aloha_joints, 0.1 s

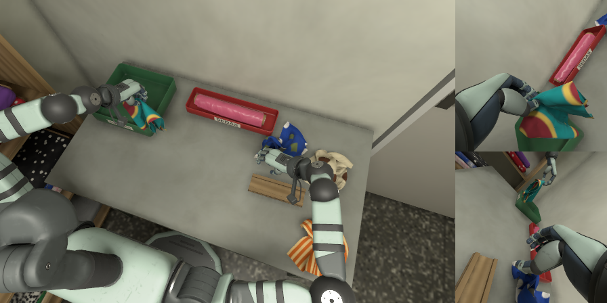R joints 146 67 40 99 37 -48 -104, 474 -268 149, 8 24 -97, 33 91 26, 39, tips 12 14 105, 18 66 105, 3 66 106, -11 65 102. L joints 154 40 58 112 58 -7 -29, 511 166 252, 18 -3 -98, -96 20 -19, 0, tips 12 -35 102, 17 -48 104, 3 -48 105, -11 -45 103. Torso joints 591. Base. Camera 141 -262 957, 39 15 -91, 34 -94 -1
[2.689, 0.707, 1.004, 1.952, 1.009, -0.124, -0.503, 0.00, 0.012, -0.035, 0.102, 0.017, -0.048, 0.104, 0.003, -0.048, 0.105, -0.011, -0.045, 0.103, 2.551, 1.163, 0.701, 1.732, 0.637, -0.846, -1.807, 0.49, 0.012, 0.014, 0.105, 0.018, 0.066, 0.105, 0.003, 0.066, 0.106, -0.011, 0.065, 0.102, 0.591, 0.000, 0.000, 0.000]

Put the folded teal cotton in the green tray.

[2.743, 0.787, 0.968, 2.000, 1.053, -0.120, -0.515, 0.00, 0.015, -0.045, 0.098, 0.017, -0.040, 0.101, 0.003, -0.045, 0.103, -0.011, -0.045, 0.103, 2.550, 1.162, 0.701, 1.731, 0.637, -0.846, -1.807, 0.49, 0.012, 0.014, 0.105, 0.018, 0.066, 0.105, 0.003, 0.066, 0.106, -0.011, 0.066, 0.102, 0.591, 0.000, 0.000, 0.000]
